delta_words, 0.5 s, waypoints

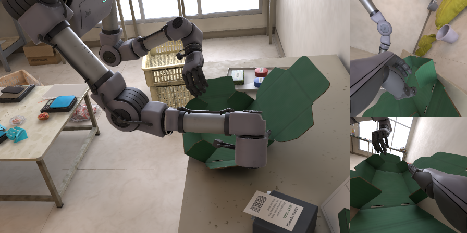R 113 658 800, -17 88 44, 46 -33 83, 27, tips 56 104 75, 30 140 101, 5 151 106, -20 145 97, -44 120 88. L 14 600 1070, 35 85 -39, 44 21 87, 36, tips 15 -21 124, 23 -72 125, 5 -72 125, -13 -73 122, -34 -73 109. Base. Camera 1512, -7 54 84, 99 13 0

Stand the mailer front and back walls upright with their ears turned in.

R up 1 tipaway 0 close 1t501500500i501503496m500503496r500500500l500502497 L near 2 tipaway 0 close 1t500500500i500501499m500500500r500500500l500500500 B500500500
